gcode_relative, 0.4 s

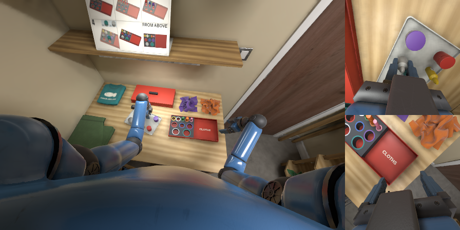R 479 -309 128, 25 35 -91, 82 -57 0, 94. L 538 271 37, 0 0 -100, -100 0 0, 27. Base. Camera 97 9 856, 50 7 -86, 14 -99 0

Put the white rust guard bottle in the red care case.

T2 G91 G1 X0.1 Y-2.1 Z40.2 A0.0 B0.0 C0.0 S23.2
